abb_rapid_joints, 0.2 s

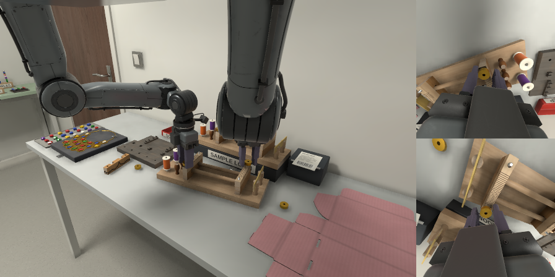R joints 17 -10 -24 61 10 -81 150, 488 -34 90, 0 0 -100, -72 70 0, 34. L joints 2 9 -18 87 -71 -80 -111, 357 136 90, 0 0 -100, 33 94 0, 35. Torso joints 650. Base. Camera -168 -340 503, 73 53 -42, 59 -81 1
T_ROB_R: MoveAbsJ [17.4,-9.7,-24.0,61.4,9.8,-81.2,150.1], vmax, fine, tool0;
T_ROB_R: g_MoveTo 34.1;
T_ROB_L: MoveAbsJ [2.4,9.2,-17.7,87.4,-71.4,-79.8,-110.9], vmax, fine, tool0;
T_ROB_L: g_MoveTo 34.6;
Set_torso [649.6];
Set_base [0.0,0.0,0.0];

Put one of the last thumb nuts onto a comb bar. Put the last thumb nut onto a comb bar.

T_ROB_R: MoveAbsJ [17.1,-9.1,-24.4,63.5,7.8,-82.7,147.7], vmax, fine, tool0;
T_ROB_L: MoveAbsJ [-1.1,4.0,-10.5,90.6,-69.8,-85.8,-111.2], vmax, fine, tool0;
Set_base [-0.1,0.1,0.0];
